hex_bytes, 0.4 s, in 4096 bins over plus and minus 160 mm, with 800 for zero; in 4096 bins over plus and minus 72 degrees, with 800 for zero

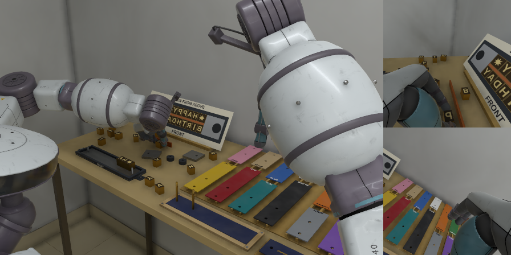R 176 275 670, 0 100 0, 64 0 77, 119, tips 21 -14 152, 30 130 154, 6 130 155. L -113 536 1173, 33 83 45, 82 -1 -57, 9, tips 21 -37 153, 23 -79 155, 9 -54 93. Base. Camera 562, 0 38 92, 100 -1 0

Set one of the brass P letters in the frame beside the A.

800800800800800800000800800800800800800800800800800800800800800800FFF80F7807DB8128657DD80080D7CB800800800
